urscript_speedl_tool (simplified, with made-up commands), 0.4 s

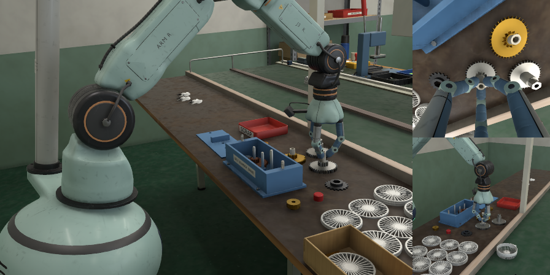R 286 417 1014, 0 100 0, 63 0 78, 9, tips 0 -13 146, 11 6 146, -11 6 146. Camera 466, -2 33 94, 100 7 0

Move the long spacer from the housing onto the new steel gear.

speedl(in_tool([0.000, 0.000, 0.000, 0.00, 0.00, 0.00]), a=5)
rq_move(242)
set_thumb([0.000, -0.023, 0.010])
set_index([0.034, 0.017, 0.018])
set_middle([-0.033, 0.018, 0.018])
